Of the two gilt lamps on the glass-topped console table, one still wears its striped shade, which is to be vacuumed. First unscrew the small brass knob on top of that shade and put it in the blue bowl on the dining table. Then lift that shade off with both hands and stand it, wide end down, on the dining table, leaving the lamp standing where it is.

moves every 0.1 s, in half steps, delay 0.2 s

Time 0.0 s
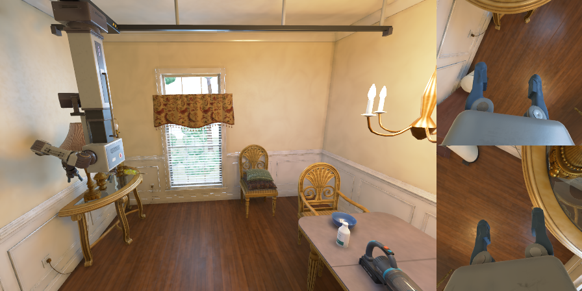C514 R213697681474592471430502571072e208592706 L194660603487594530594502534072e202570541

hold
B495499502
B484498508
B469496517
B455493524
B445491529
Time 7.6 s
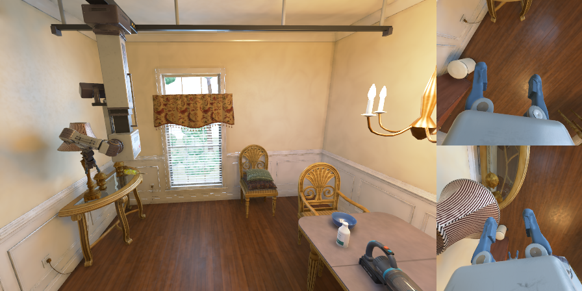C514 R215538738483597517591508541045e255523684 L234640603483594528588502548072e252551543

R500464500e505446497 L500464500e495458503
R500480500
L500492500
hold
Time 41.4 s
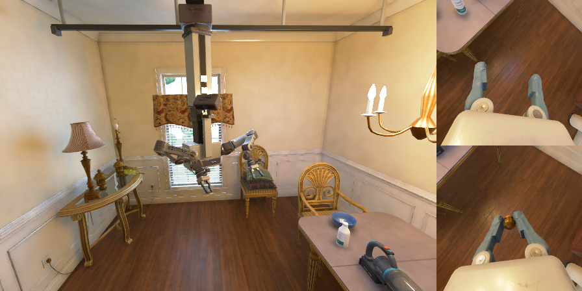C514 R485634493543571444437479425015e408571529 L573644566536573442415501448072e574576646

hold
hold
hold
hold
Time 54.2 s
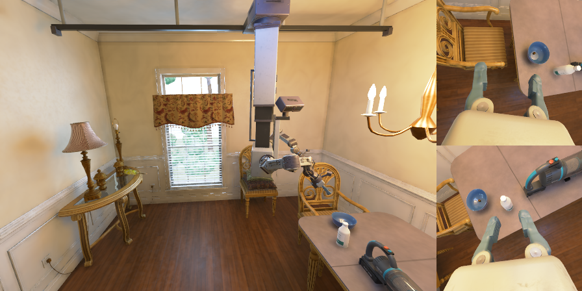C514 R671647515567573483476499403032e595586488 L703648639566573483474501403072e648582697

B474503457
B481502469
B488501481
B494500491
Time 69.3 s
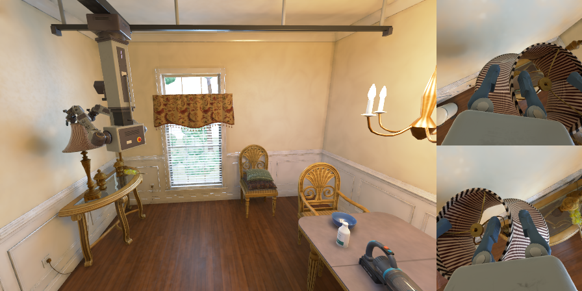C514 R152549722427567515521501598032e248533707 L137549687439567543557499582032e217532630

hold
hold
hold
R500500500500500500474 L500500500498500501475
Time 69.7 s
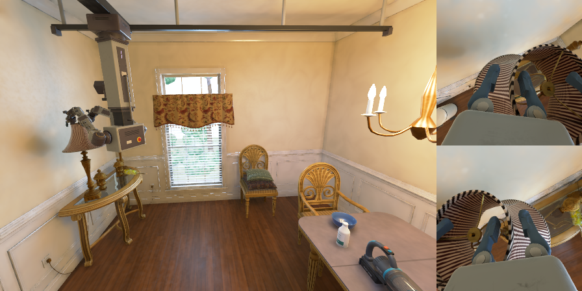C514 R150551722427567515521501598032e246536706 L136551689439567543557499582032e217535632

hold
hold
hold
hold
hold
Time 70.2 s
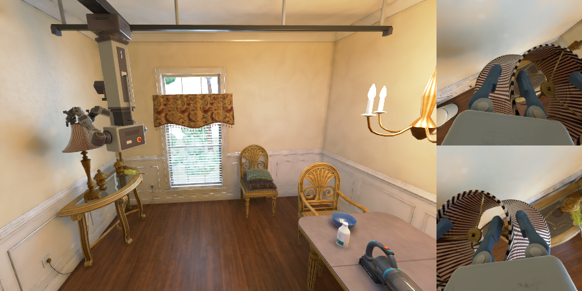C514 R150551722427567515521501598019e246536706 L136551689439567543557500582023e217535632

hold
hold
R501500502500500500496 L497498495500500500497
hold
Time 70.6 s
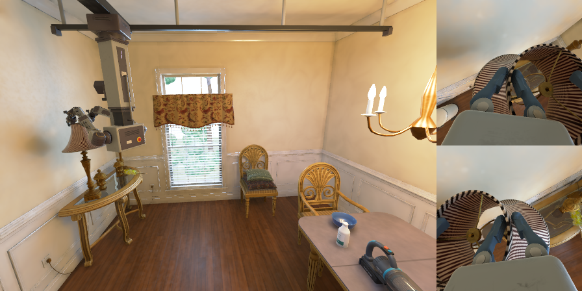C514 R150551722427567515521501598009e246536706 L136551689439567543558500582005e217535632

hold
R501500502500502500500
hold
L497500495
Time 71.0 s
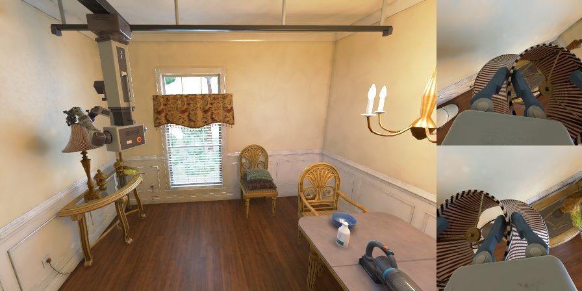C514 R150551722427567515520501598008e246536706 L136551689439567543558500581004e217535632

hold
hold
R502486503 L498488492502494499500
R503472505498504501500 L497474490503494498500
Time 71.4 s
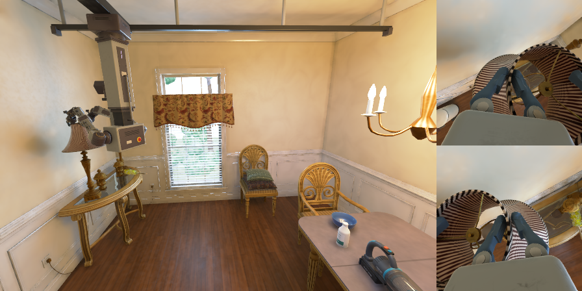C514 R150551722427567515520500598008e246536706 L136551689440567544558500581004e217535632

R503454505 L498456489
R506440506500504504500 L500440488503494501500
R517424501503504510500 L511422487505494509500
R528408500505504516500e527456495 L520408483507496515500
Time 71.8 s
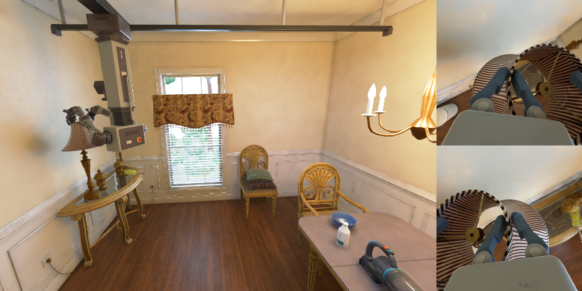C514 R150547721427567515520500598008e246536705 L136547689440567544558499582004e217536634

R539398495506504522500e551430507 L532398479511496522500e533432466
R546396491506504526500 L540394474511496526500e536416439
R556394488508504528500 L549394473512496528500e536410420
R562394484510504529500 L557392471512496528500e532420413
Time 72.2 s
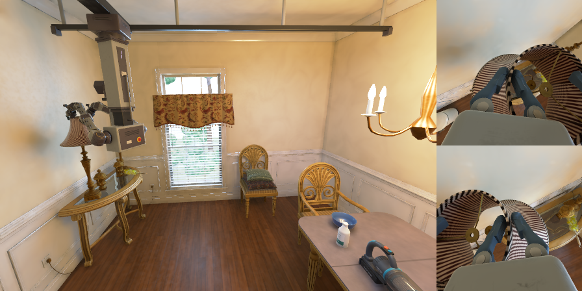C514 R154534720422560517520499598008e249531704 L140534687434560545557501582004e220532633

R570396481509504527500e577436540 L563396469511496526500e533432415
R571400478508504525500 L566398465513498525500e533442419
R573404477507504524500 L568404466511498522500e537454429
R571410478506502522500 L568410466510498520500
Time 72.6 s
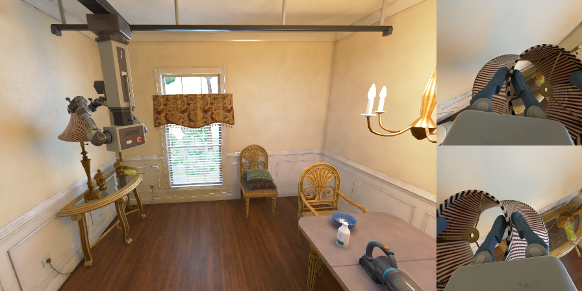C514 R163518717414547521521496598008e261518709 L149518684426547548556505582004e226519621

R564422483504502519500 L560422471510498517500
R553438487502502515500 L548436476508498514500
R535458493500502512500 L531458482
hold
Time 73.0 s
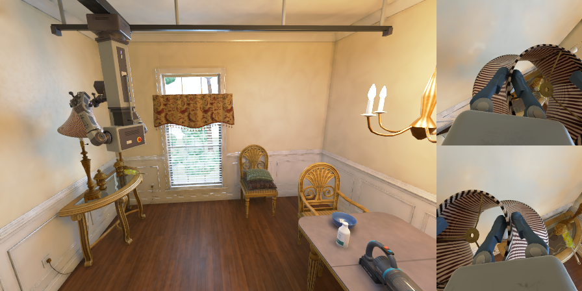C514 R174505712410536523522493597008e272512713 L159505680421537550556508583004e232512611

hold
hold
hold
B499500500
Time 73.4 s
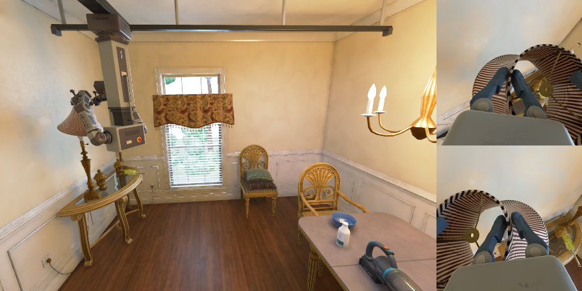C514 R177501711408533523522493597008e275510713 L163501678420534550556509583004e234510609

B493500500
B482500500
B469500500
B457500501
B447500501
